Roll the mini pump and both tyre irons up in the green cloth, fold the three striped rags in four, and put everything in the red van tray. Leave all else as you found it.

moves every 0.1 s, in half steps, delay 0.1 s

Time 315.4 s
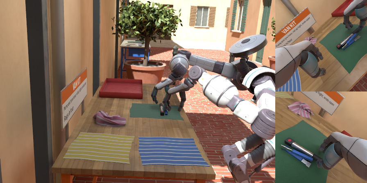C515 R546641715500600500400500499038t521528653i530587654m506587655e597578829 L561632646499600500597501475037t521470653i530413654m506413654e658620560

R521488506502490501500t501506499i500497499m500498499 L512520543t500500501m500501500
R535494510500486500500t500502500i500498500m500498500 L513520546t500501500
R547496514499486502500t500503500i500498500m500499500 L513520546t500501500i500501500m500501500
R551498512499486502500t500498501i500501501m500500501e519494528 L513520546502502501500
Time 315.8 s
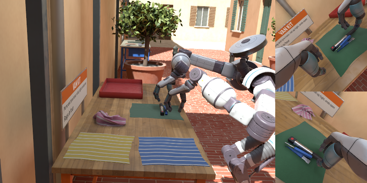C515 R552638717499600500400499491032t522532653i530585654m506585654e600577834 L564636655498600500597502475036t521470653i530414654m506414654e654624562

R548500510500488500500t500499500i499500500 L513518546t500499500m500501500
R544506509500488500500t500507499i500496499m500498500 L512520543e476512514
R539512508499488502500t500501500i500499500m500499500 L512522543t500498500i500501500m500501500
R537522508500488500500 L513520546499500502500t500496499
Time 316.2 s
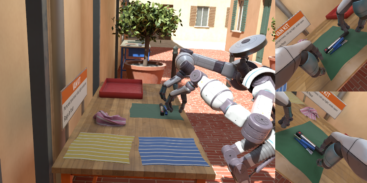C515 R562639719497600500402497482028t522535653i530583654m506585654e604578840 L567641665498600501597502474034t521469653i530415654m506415654e649628566

R535526507500488500500t500496501 L511518544500500503500t500499500
R529524505500492500500 L508514535
R522520502500494500500t500499500 L507510523
R510510500 L504506511
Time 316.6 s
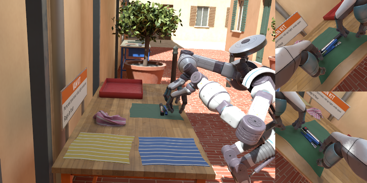C515 R569644720497600499403496475032t522532653i530584655m506584654e605581843 L569644674496600501597504474032t521468653i530416654m506415654e644632569

hold
R500500500
L500500500
hold
R500504500 L500504500
R502508501 L500508500
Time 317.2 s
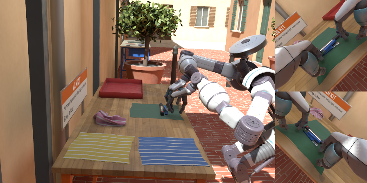C515 R570645720497600499404497474032t521532653i530584655m506584654e605581843 L569645674497600501597504474032t521468653i530416654m506415654e644632569

R504512501 L501512498
R504514501 L501516498
R504518501 L503518500
R504518501 L503518500
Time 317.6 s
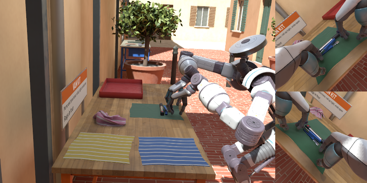C515 R570648720497600499404497474032t522532653i530584655m506584654e605583843 L570648674497600501597504474032t521468653i530416654m506415654e645633569

R504514501 L500514500
R504510501 L500508500
L501504498
hold
